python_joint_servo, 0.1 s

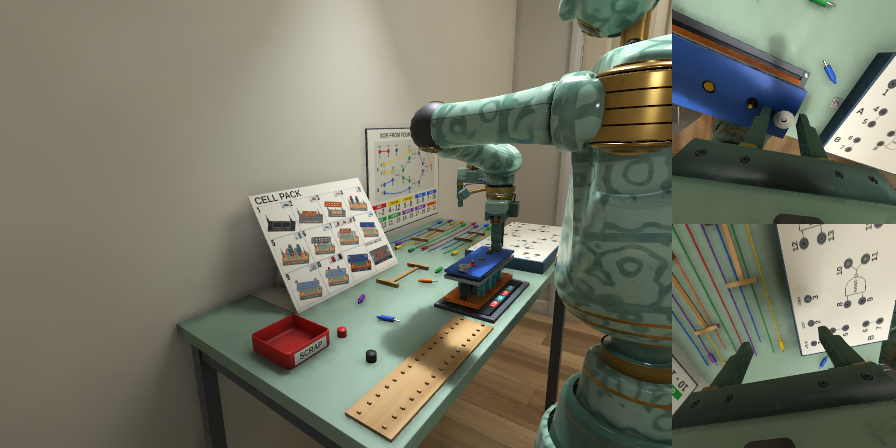R joints 117 72 -122 113 -116 90 -71, 421 -378 157, 0 0 -100, -99 12 0, 92. L joints 98 -12 -108 98 113 -86 138, 295 -119 105, 0 0 -100, 5 -100 0, 37. Torso joints 328. Base. Camera 97 857 388, 57 -79 -22, -82 -58 -5
right.servo_j([2.049, 1.254, -2.126, 1.964, -2.025, 1.579, -1.237])
right.gripper.move(0.092)
left.servo_j([1.706, -0.214, -1.879, 1.713, 1.970, -1.495, 2.414])
left.gripper.move(0.037)
torso.move(0.328)
base.move(0.000, 0.000, 0.000)

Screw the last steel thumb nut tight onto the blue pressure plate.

left.servo_j([1.688, -0.209, -1.867, 1.709, 1.966, -1.520, 2.281])
left.gripper.move(0.000)
